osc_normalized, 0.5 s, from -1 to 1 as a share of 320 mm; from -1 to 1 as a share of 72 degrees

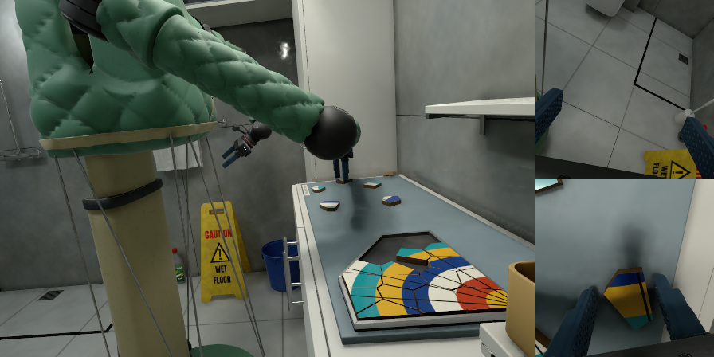R 549 332 40, 0 0 -100, -45 90 0, 52. L 64 433 122, -82 -14 -55, -29 94 20, 110. Camera 515 -878 305, -20 96 -20, 98 18 -11

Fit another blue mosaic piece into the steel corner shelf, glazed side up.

[0.001, 0.001, -0.016, 0.000, 0.000, 0.000, 0.47, 0.000, 0.000, 0.000, 0.000, 0.000, 0.000, -1.00]
